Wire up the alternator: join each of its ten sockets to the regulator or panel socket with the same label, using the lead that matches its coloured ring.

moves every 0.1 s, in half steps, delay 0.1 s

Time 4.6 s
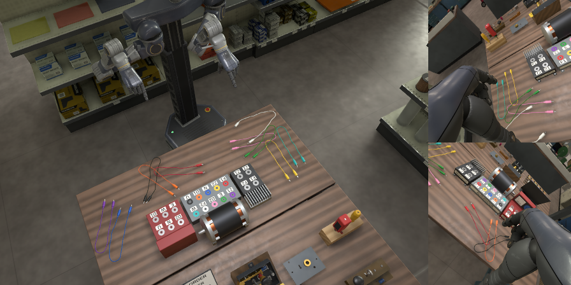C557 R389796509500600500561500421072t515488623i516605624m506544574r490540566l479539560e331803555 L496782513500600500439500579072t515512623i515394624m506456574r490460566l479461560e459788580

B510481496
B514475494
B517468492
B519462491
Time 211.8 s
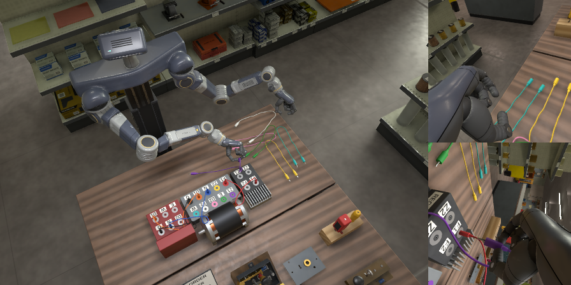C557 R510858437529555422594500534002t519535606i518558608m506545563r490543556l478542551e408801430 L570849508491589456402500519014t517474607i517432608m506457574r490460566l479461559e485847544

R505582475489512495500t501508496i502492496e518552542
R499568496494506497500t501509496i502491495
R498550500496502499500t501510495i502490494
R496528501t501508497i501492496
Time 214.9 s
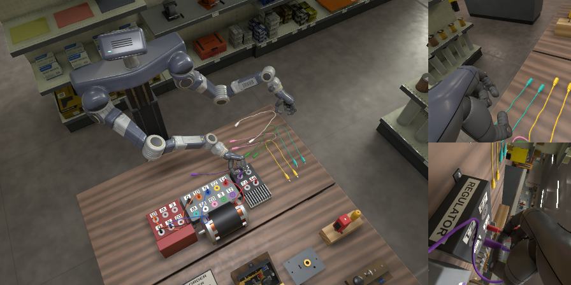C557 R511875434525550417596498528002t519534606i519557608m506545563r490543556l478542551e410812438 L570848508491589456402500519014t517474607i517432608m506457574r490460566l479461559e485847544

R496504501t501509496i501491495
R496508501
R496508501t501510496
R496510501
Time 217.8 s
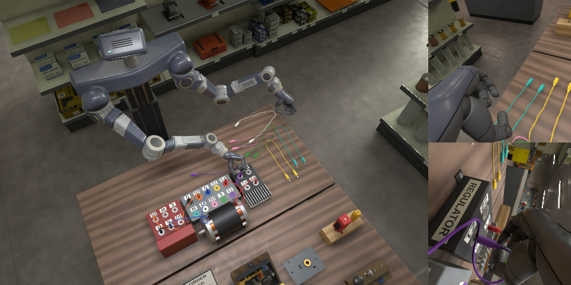C557 R511875434525550417596500528000t517535607i519556608m506544574r490540566l478539559e410812438 L570848508491589456402500519014t517474607i517432608m506457574r490460566l479461559e485847544

Rt500503500i500499500
R496500501t501506496i501492495m500500499r500500499l501500499
Rt502514491i503485490m500500497r500500497l501500497
Rt503520486i505480485
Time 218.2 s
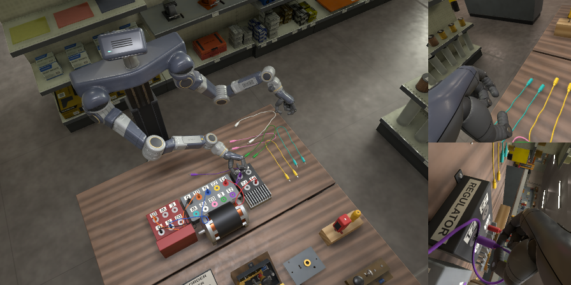C557 R511875434525550417596499528000t517537606i519554608m506544574r490540566l479539559e410812438 L570848508491589456402500519014t517474607i517432608m506457574r490460566l479461559e485847544

R496502503m500500497r500500497
R496506503t503519488m500500497r500500497l501501497
R495510505m500500497
R493514505m500500497r500500497
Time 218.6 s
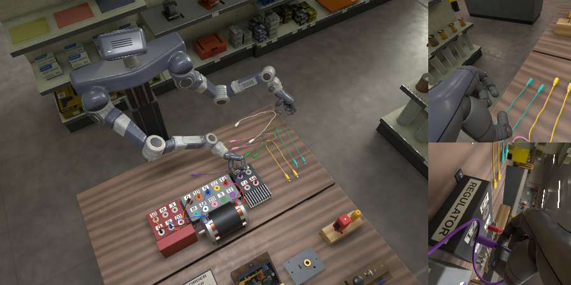C557 R511875434525550417596499528000t517538605i519553608m507544570r490540562l479540555e410813438 L570848508491589456402500519014t517474607i517432608m506457574r490460566l479461559e485847544

R492518503m500500497r500500497l500500498
R492522501e503504508
R490524503m500500497r500501497l500500498
R490526501
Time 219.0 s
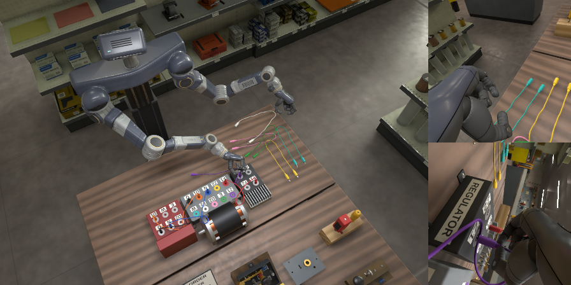C557 R510877434525549417596499528000t517538605i519553608m507544566r490540559l479540553e410813439 L570848508491589456402500519014t517474607i517432608m506457574r490460566l479461559e485847544

R488530502
R488532500m500501498r499501499l500501499
R488532500501500504500
hold
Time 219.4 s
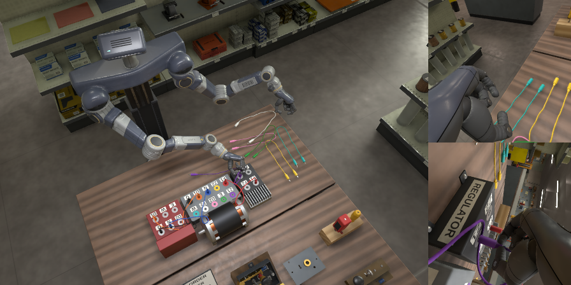C557 R510877434525549417596498528000t516539604i519554607m507544564r490541557l479540551e410813439 L570848508492589456402500519014t517474607i517432608m506457574r490460566l479461559e485847544

R490532501r500502499l500501500
hold
hold
R488534502
R488536502
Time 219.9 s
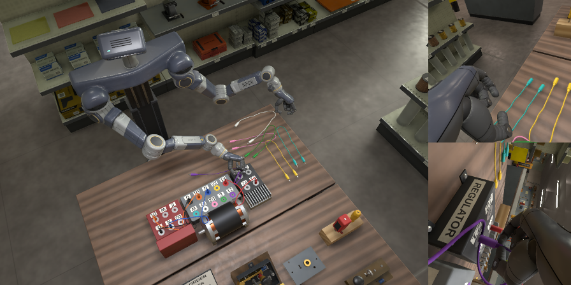C557 R510877434525549416596498528000t516539604i519554607m507545563r490543556l478542551e410813439 L570848508491589456402500519014t517474607i517432608m506457574r490460566l479461559e485847544

R488538502
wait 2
R488540502
R488542502
hold
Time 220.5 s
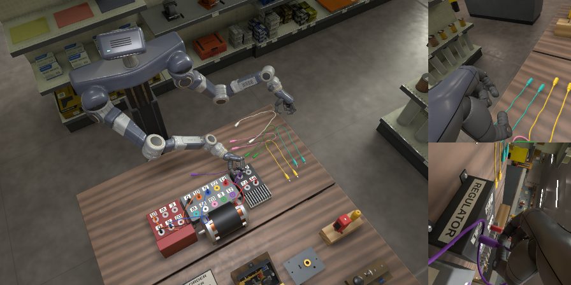C557 R510877433525549416596498528000t516539604i519554607m507545563r490543556l478542551e410814439 L570848508492589456402500519014t517474607i517432608m506457574r490460566l479461559e485847544

hold
hold
R493520505t504515492i504482489m500500501r500499501
R499500506t503506497i502493495m500499505r500499502l501499503
R501494504t502495501i500506499m500501507r500499505l501498507
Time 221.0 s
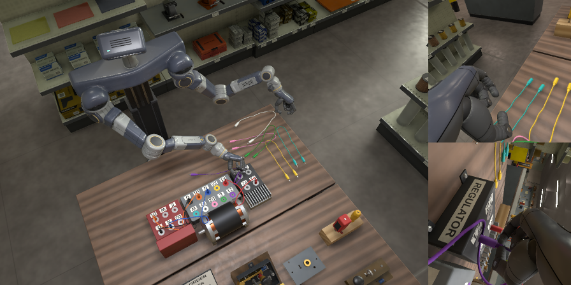C557 R510877434525550417596499528000t516538604i519554607m507545563r490543556l478542551e410813439 L570848508491589456402500519014t517474607i517432608m506457574r490460566l479461559e486847544

R498494502t501491502i498510500m500499509r500498506l500498505
R494494503t500490503i497511501m500499507r500499504
R494492503i498507501l500500502
R496492501t500498500i500502500r500500502
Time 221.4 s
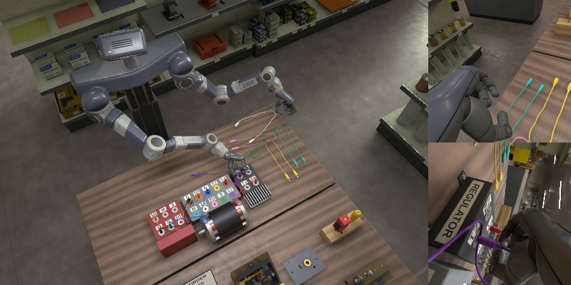C557 R510876434524550417596500528011t517528607i517565608m507543574r490541562l478539557e410812438 L570848508491589456402500519014t517474607i517432608m506457574r490460566l479461559e486847544

R498492500t500501500
Ri500499500r500500502l501500501
Rt500501500r500500502
hold
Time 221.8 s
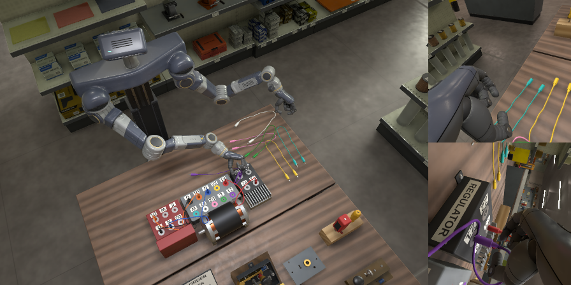C557 R511875434524550417596500528010t517529607i518565607m507543574r490541565l479539559e410812438 L570848508491589456402500519014t517474607i517432608m506457574r490460566l479461559e485847544

Rr500499501l500500501
Rt500504500i500496500
R496500501
R496502501t500504500i500495500
R496502501i500495500
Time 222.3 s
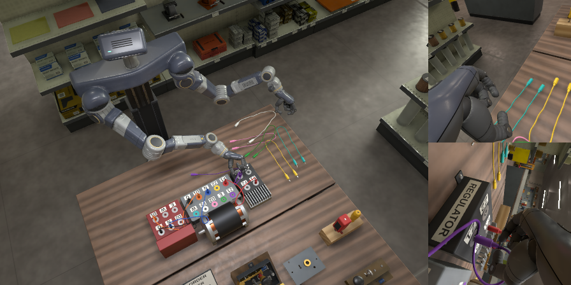C557 R510875434524550417596500528004t517533607i518561608m507543574r490540566l479539560e410812438 L570848508491589456402500519014t517474607i517432608m506457574r490460566l479461559e485847544

Rt500502500i500495500
Rt500502500i501495500
R496500501t500502500i501495500
Rt500503500i501495500
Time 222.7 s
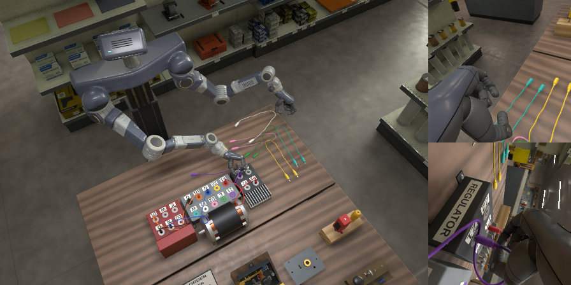C557 R510876434524550417596500528000t517536607i519555608m507543574r490540566l479539560e410812438 L570848508491589456402500519014t517474607i517432608m506457574r490460566l479461559e485847544

Rt500503500i499500500
R496500501t500502498i500496498
R496502501t501511493i502488493m500500498r500501498l500500498
R498504500t503517488i504482487m500500497r500500497
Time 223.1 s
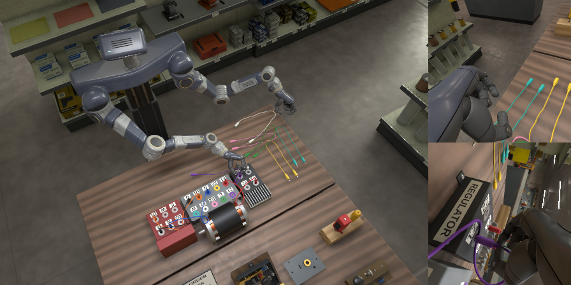C557 R510876434524550417596500528000t517537606i519553608m507543574r490540565l478539559e410812438 L570848508491589456402500519014t517474607i517432608m506457574r490460566l479461559e485847544

Rt503520487i504481486m500500497r500500497l501500497
R494508503m500500497r500500497
R492514501m500500497r500500497l501501498
R492518501m500500497r500500497l501501498
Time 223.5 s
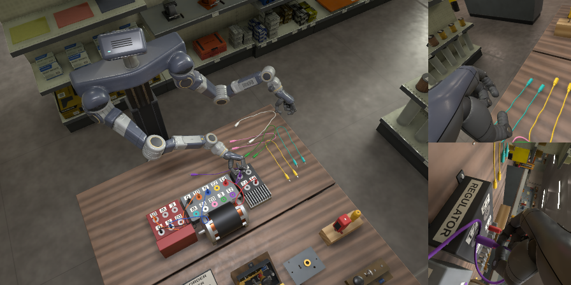C557 R510876434525549417596499528000t516539605i519552607m507543570r490540562l479540556e410813439 L570848508491589456402500519014t517474607i517432608m506457574r490460566l479461559e485847544

R492522501t504518489m500500497r500500497l500500498
R490526501m500500497l500500498
R490530501m500500497r500501497l500500498
R488534502
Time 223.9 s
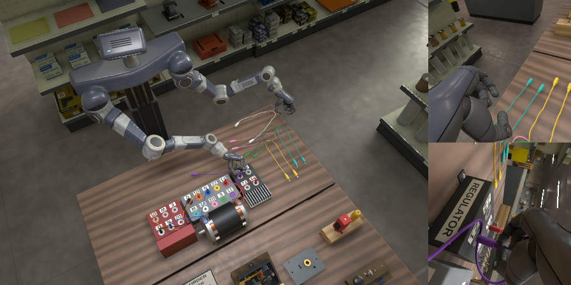C557 R510876434525549417596499528000t515539604i519553607m507543566r490540559l479540554e410814439 L570848508491589456402500519014t517474607i517432608m506457574r490460566l479461559e485847544

R488536502m500501497l500501498
R488536502
Rr499501499
hold
hold
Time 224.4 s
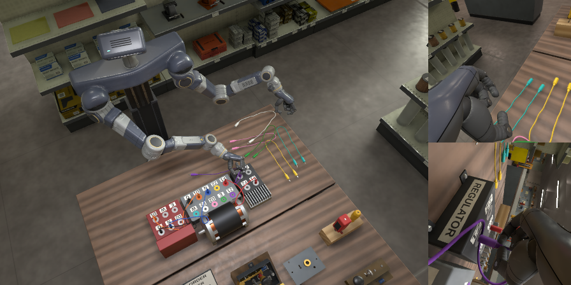C557 R510877434525549417596498528000t514540604i519554607m507544563r490542557l478541552e410814439 L570848508491589456402500519014t517474607i517432608m506457574r490460566l479461559e485847544

R490536501m500501500r500502499l500501499e501508510
R488538502
R488538502
hold
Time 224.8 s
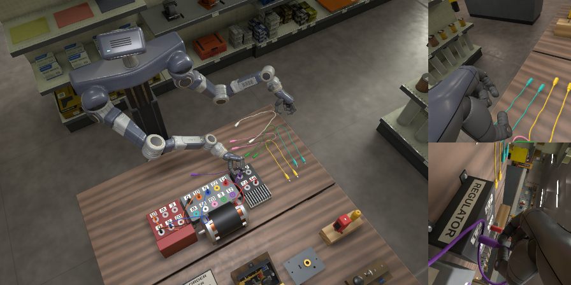C557 R510877434525549417596498528000t513540603i519554607m507545563r490543556l478542551e410814439 L570848508492589456402500519014t517474607i517432608m506457574r490460566l479461559e486847544

hold
R488542502
R488544502
hold
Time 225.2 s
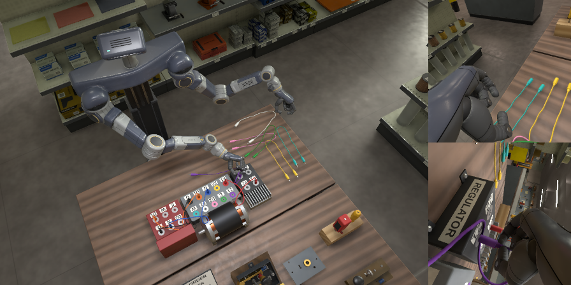C557 R510877434525549416596498528000t513540603i519554607m507545563r490544556l478542551e410814439 L570848508492589455402500519014t517474607i517432608m506457574r490460566l479461559e486847544

hold
hold
R495520505t507514493i504483489r500499501l500499501
R499500506t505505498i501493495m499500503r500498503l501498502
R499496504t504494502i499506499m499498507r500499505l501499505
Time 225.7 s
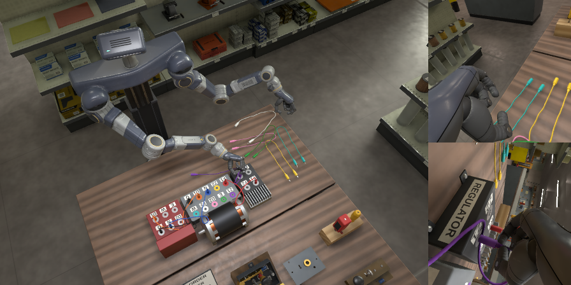C557 R510877434525550417596499528000t514540603i519553607m507545563r490543556l478542551e410813439 L570848508491589456402500519014t517474607i517432608m506457574r490460566l479461559e486847544

R496496503t503490503i498511500m500498509r500498506l501498505
R494494503t503490504i499512501m500499507r500499504
R496492503t502493502i499507501m500500505r500500502l500500502
R498492500t501498500i500502500r500500502l500500502
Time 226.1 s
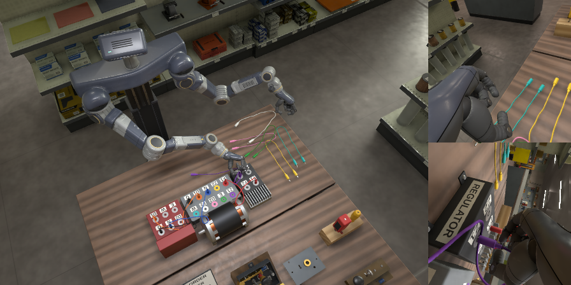C557 R510876434524550417596500528011t518529607i518565608m506543573r490541562l479539557e410812438 L570848508491589456402500519014t517474607i517432608m506457574r490460566l479461559e486847544

R498492500t500501499i500499500r500500502
Rr500500502l500500502
Rr500500502
Rl501500501
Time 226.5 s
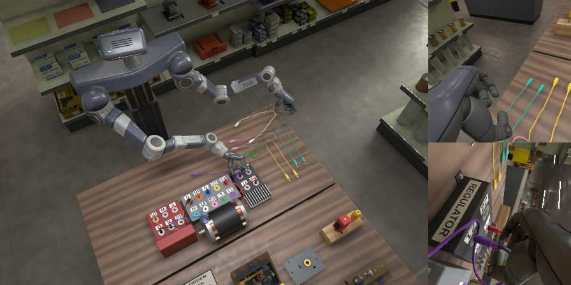C557 R510875434524550417596500528010t518530606i518565608m506543574r490541565l478540559e410812438 L570848508491589456402500519014t517474607i517432608m506457574r490460566l479461559e485847544

Rr500499501
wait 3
R498500498
hold
R496500501
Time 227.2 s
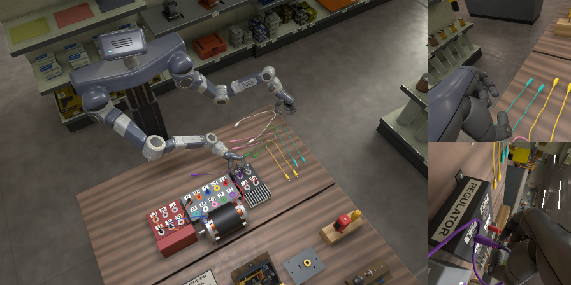C557 R510875434524550417596500528009t518530606i518565608m506543574r490540566l479539559e410812438 L570848508491589456402500519014t517474607i517432608m506457574r490460566l479461559e485847544

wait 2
R496500503t500502500i500498500
Rt499504500i500495500
R496500503
Rt500503500i501495500
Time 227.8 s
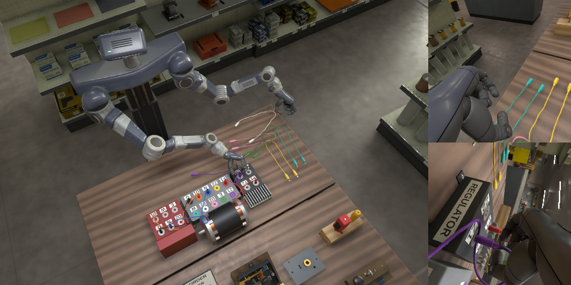C557 R510876434524550417596500528005t517532606i518562608m506543574r490540566l479539559e410812438 L570848508491589456402500519014t517474607i517432608m506457574r490460566l479461559e485847544

Ri500495500
R496500501t500502500i500495500
Rt500502500i501495500
Rt500503500i501495500
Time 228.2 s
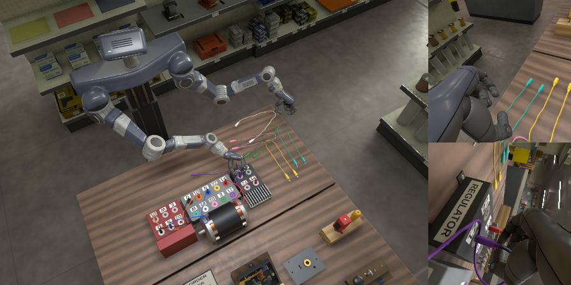C557 R510876434524550417596500528000t517535606i518556608m506543574r490540566l479539559e410813438 L570848508491589456402500519014t517474607i517432608m506457574r490460566l479461559e485847544

R498500500i500499500
Rt500498500i500499499
R496502501t501506496i501492495m500500499r500500499l500500499
R496504501t502514491i503485490m500500497r500500497l500500497
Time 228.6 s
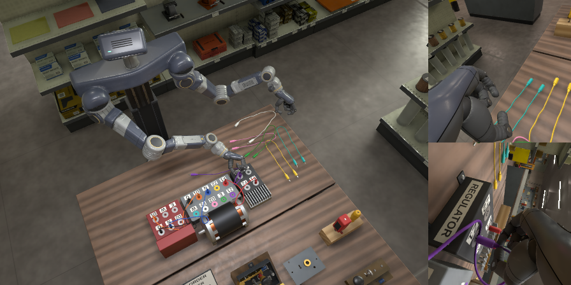C557 R510876434524550417596500528000t517536606i519555608m506543574r490540566l479539559e410813439 L570848508491589456402500519014t517474607i517432608m506457574r490460566l479461559e485847544

R496506501t503520487i504481486
R494510501t503519489m500500497r500500497
R492516501t503518489i504482488m500500497r500500497l501501498
R490520501m500500497l501501498
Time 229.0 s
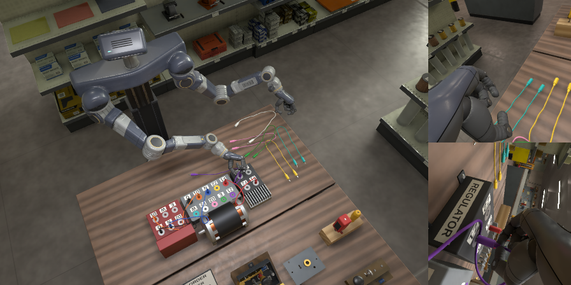C557 R510876434525549417596499528000t517538605i519553607m506543571r490540562l479539557e410813439 L570848508491589456402500519014t517474607i517432608m506457574r490460566l479461559e485847544

R490524501m500500497r500500497l501501498
R490528501m500500497r500500497l500500498
R490532501e499508508
R488534500i504481487m500500497r500501498l500500498e501510508
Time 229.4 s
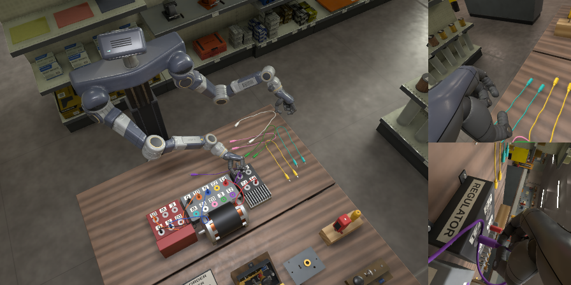C557 R510877434525549417596499528000t515539604i519554607m506543566r490540559l479540553e410814439 L570848508491589456402500519014t517474607i517432608m506457574r490460566l479461559e485847544

R488534502e499512508
hold
Rm500501498r499501499l500501499
hold
hold
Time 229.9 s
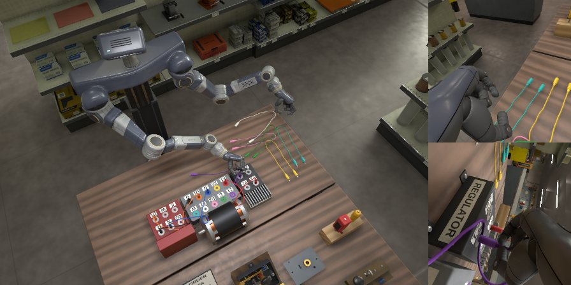C557 R510877434525549417596498528000t515539604i519554607m507545563r490542557l478542551e410813439 L570848508491589456402500519014t517474607i517432608m506457574r490460566l479461559e485847544

R488536502m500501499r500501499l500501499
R488538502
hold
R488538502
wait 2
R488542502
R488544502
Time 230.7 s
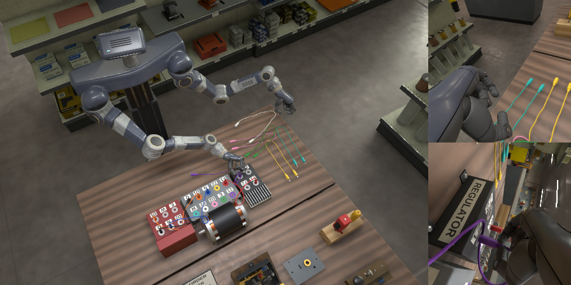C557 R510877434525549416596498528000t515539603i519554607m506545562r490542556l478542551e410814439 L570848508492589456402500519014t517474607i517432608m506457574r490460566l479461559e485847544

hold
hold
hold
R493520505t505515493i504483490m500500501l500499501
R499502506t503506498i501493496m500499505r500498502l501498503
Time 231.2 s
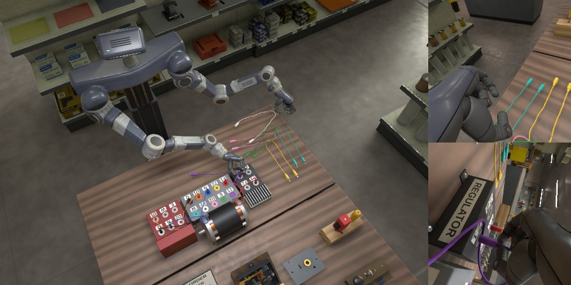C557 R510877434525550417596498528000t515539604i519554607m506545562r490542556l478542551e410813439 L570848508492589456402500519014t517474607i517432608m506457574r490460566l479461559e485847544

R501496504t502495501i499506499m500497508r500499505l501498506
R496496503t502491503i499510500m500499509r500499509l501498507
Rt502490503i499511500
R496494503i499507501m500501504
